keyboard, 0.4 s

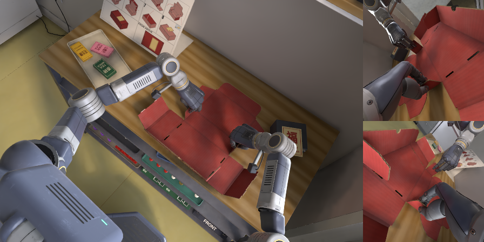R 289 1013 409, 10 99 12, -78 0 62, 0, tips 14 38 124, 26 51 126, 8 50 123, -10 43 56, -22 42 51. L 115 1013 555, 10 99 12, -78 0 62, 0, tips 15 -37 124, 24 -49 125, 5 -50 125, -10 -42 56, -22 -42 51. Base. Camera 1889, 7 89 44, 100 -8 0

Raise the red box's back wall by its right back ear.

R> f5 s2 i1 e1 j2 middle -1 1 0 L> r1 s2 k2 l2 thumb -3 27 11 index 5 -16 7 middle 0 -13 7 ring 0 1 0
